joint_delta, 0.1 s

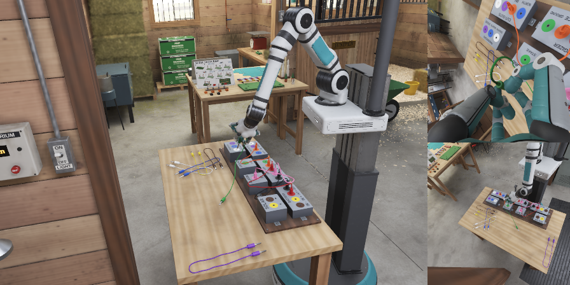R joints -24 32 124 -62 49 0, 496 10 234, 21 -63 -75, 30 77 -57, 26, tips 0 28 100, 26 -8 108, 12 12 147, -12 12 147, -26 -8 108. Torso joints 882. Base. Camera 642 1468 891, -1 -91 -42, -100 3 -5

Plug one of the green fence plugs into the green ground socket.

R511543466549573450485i500500500m486496494r513497495l500500500
